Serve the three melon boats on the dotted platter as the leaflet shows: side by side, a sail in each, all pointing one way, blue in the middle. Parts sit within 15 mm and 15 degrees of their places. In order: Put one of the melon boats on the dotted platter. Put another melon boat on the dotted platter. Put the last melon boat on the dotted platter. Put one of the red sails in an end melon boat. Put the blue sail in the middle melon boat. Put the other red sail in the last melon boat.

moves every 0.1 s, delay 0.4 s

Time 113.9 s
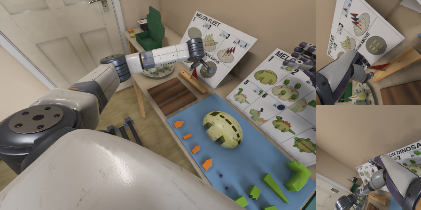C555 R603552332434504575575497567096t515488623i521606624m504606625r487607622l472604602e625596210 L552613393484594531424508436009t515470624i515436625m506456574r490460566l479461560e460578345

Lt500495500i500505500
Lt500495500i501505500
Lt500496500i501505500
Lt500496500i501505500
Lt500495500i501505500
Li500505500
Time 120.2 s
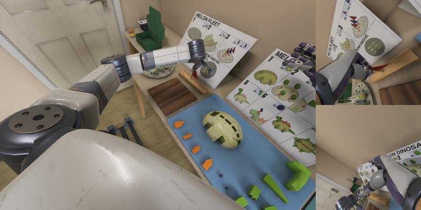C556 R603553332434504575575497567096t515488623i521606624m504606625r487607622l472604602e625596210 L553613390484594532423508437000t515462625i516446626m506456574r490460566l478461559e460578345

Lt501498499m500500498
hold
L500497500
L500493500
L500488499
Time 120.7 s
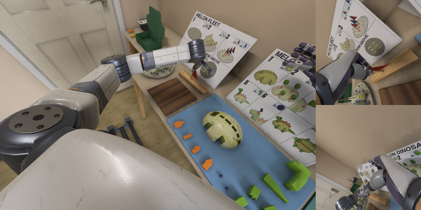C556 R603553332434504575575497567096t515488623i521606624m504606625r487607622l472604602e625596210 L553613390484594532423508437000t515462625i516447626m506457573r490460565l479461558e460578345

L500485499
L501482499
L501483499
L501489499
hold
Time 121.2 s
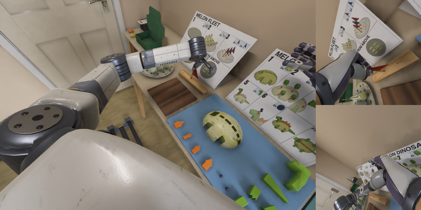C556 R603553332434504575575497567096t515488623i521606624m504606625r487607622l472604602e625596210 L553610390484594532423508437000t515462625i516447626m506456572r490460564l479461558e460577345

hold
hold
L491491504
L481482509
L469477515499500500500e473486504
L462479518499501500500e467486503
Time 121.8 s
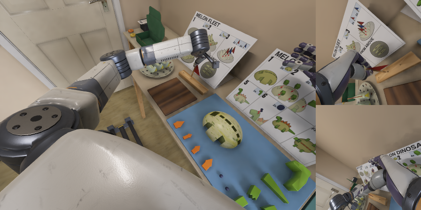C556 R603553332434504575575497567096t515488623i521606624m504606625r487607622l472604602e625596210 L553604390484594532423508437000t515462625i516447626m506456572r490460564l479461558e461574346

L456485521499502500500
L453491523499503500500
L451495524499503499500
L452497523499502499500
L452497523499502499500
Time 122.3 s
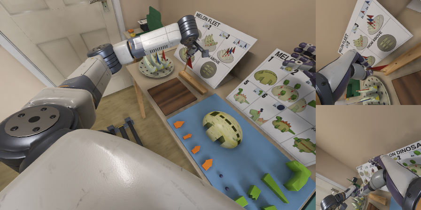C555 R603553332434504575575497567096t515488623i521606624m504606625r487607622l472604602e625596210 L539595396484594531423508437000t515462625i516447626m506456572r490460564l479461558e451570347

L452497523499502500500
L451497523499502500500e468492490
L452497523499502499500e471491490
L452499523499502499500e474492490
L454503522499502500500
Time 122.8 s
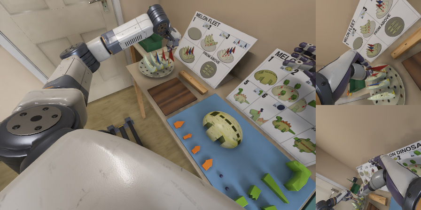C556 R603552332434504575575497567096t515488623i521606624m504606625r487607622l472604602e625596210 L514593408487594530420508441000t515462625i516447626m506456572r490460564l479461558e431567344

L464514518
L476523512500501500500
L488524506
L496519502
L500511500
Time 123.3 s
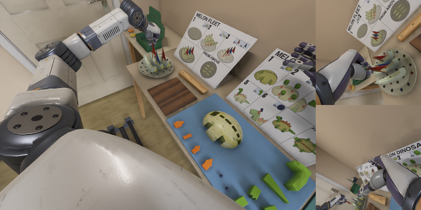C555 R603552332434504575575497567096t515488623i521606624m504606625r487607622l472604602e625596210 L490593419489595529418507444000t515462625i516447626m506456572r490460564l479461558e417564338

hold
hold
hold
hold
L500500500
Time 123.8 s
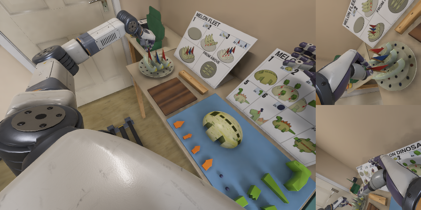C556 R603552332434504575575497567096t515488623i521606624m504606625r487607622l472604602e625596210 L485602421489595529417508444000t515462625i516447626m506456572r490460564l479461558e413566336

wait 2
L503502497
L506504495
L505505496
L502505498
L500505499
L500506500
L500505500
L500504500
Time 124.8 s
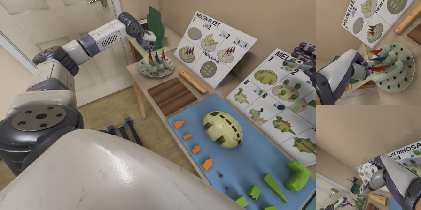C556 R603552332434504575575497567096t515488623i521606624m504606625r487607622l472604602e625596210 L487603420489595529417508444000t515462625i516447626m506456572r490460564l479461558e414567336

L500503500
hold
hold
hold
L500503500
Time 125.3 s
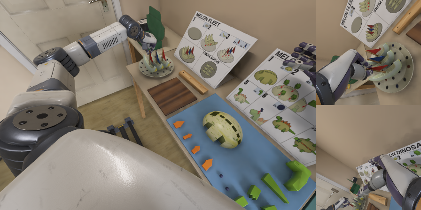C556 R603552332434504575575497567096t515488623i521606624m504606625r487607622l472604602e625596210 L487606419489595529417508444000t515462625i516447626m506456572r490460564l479461558e413568336

L500507500
L500509500
L500508500
L500505500
hold
hold
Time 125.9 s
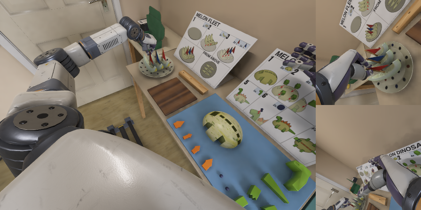C555 R603552332434504575575497567096t515488623i521606624m504606625r487607622l472604602e625596210 L487608420489595529417508444000t515462625i516447626m506456572r490460564l479461558e414568336

hold
Lt500498499i500501499
Lt501500500i500501500
Lt500502500i500498500
Lt500505500i499496500
Lt500510500i498486500m500500501
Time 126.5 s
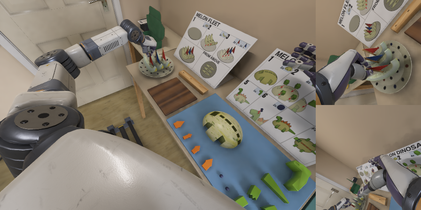C556 R603552332434504575575497567096t515488623i521606624m504606625r487607622l472604602e625596210 L487610420489595529417508444000t515462625i516447626m506456572r490460564l479461558e414569335

Lt500520499i498475499m500500502r500500501l500500501
Lt500514499i499479499
Lt500508500i500490499
Lt500501500i500499500m500500501r500500501l500500501
hold
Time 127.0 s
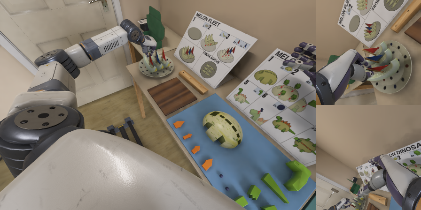C556 R603552332434504575575497567096t515488623i521606624m504606625r487607622l472604602e625596210 L487610420489595529417508444006t515469625i515440627m506456572r490460564l479461558e414569335

hold
Li500501500
L500492500
L500478500
L496464498
L489455493
L481455489
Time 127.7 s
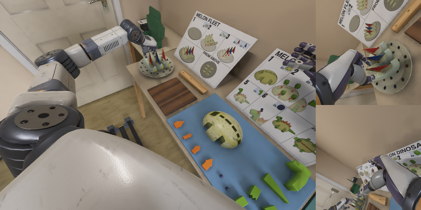C556 R603552332434504575575497567096t515488623i521606624m504606625r487607622l472604602e625596210 L487610419489595529417507444024t515480624i515426626m507456574r490460566l479461560e414569335

L474460485
L475470485
L480477488
L488486493
hold
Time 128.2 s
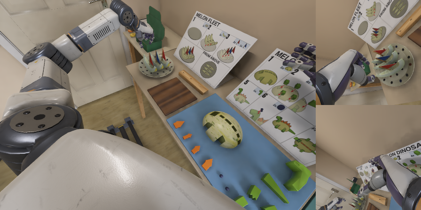C555 R603552332434504575575497567096t515488623i521606624m504606625r487607622l472604602e625596210 L481590416489595530417508444024t515480624i515426626m507456574r490460566l479461560e410563334

L499499500
hold
hold
hold
hold
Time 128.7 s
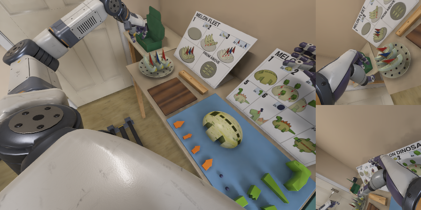C555 R603552332434504575575497567096t515488623i521606624m504606625r487607622l472604602e625596210 L474582412489595530417508444024t515480624i515426626m507456574r490460566l479461560e403559330

hold
hold
hold
hold
hold
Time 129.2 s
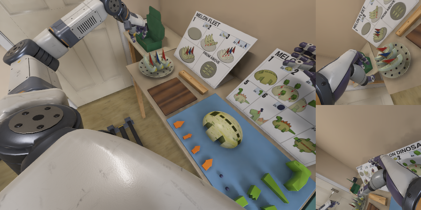C556 R603552332434504575575497567096t515488623i521606624m504606625r487607622l472604602e625596210 L474581412489595529417508444024t515480624i515426626m507456574r490460566l479461560e403559330

hold
hold
hold
hold
hold
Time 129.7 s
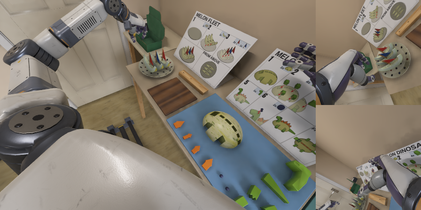C556 R603552332434504575575497567096t515488623i521606624m504606625r487607622l472604602e625596210 L474581412489595529417508444024t515480624i515426626m507456574r490460566l479461560e403559330

done
